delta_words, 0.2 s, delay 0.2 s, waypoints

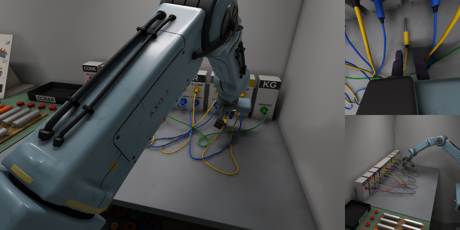R 190 363 689, 9 86 50, 98 0 -19, 20. Base. Camera 1238, 1 47 88, 100 -1 0

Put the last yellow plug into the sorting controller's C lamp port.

R right 5 down 18 away 18 cw 6 B500500500
